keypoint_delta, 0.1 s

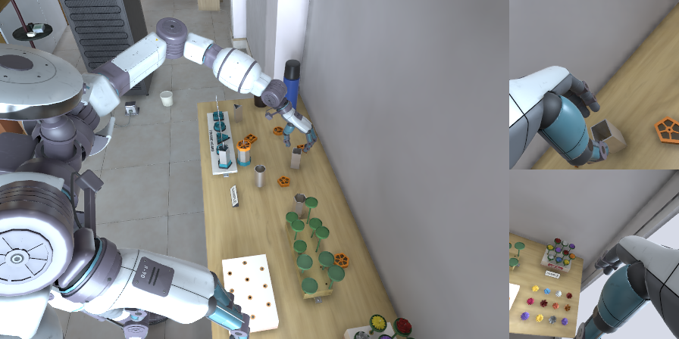R -92 485 176, 0 100 0, 99 0 -12, 119, tips 21 -14 152, 30 130 154, 6 130 155. L 186 959 1063, 0 100 -1, -97 0 24, 55, tips 22 -20 153, 33 -95 155, 9 -96 154. Base. Camera 1931, 0 72 69, 100 0 0

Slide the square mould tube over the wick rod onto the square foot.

R498499500501501501501500501t500500500i500500500 L502509501497501502506500502t500500500i500499500m500500500 B500500500
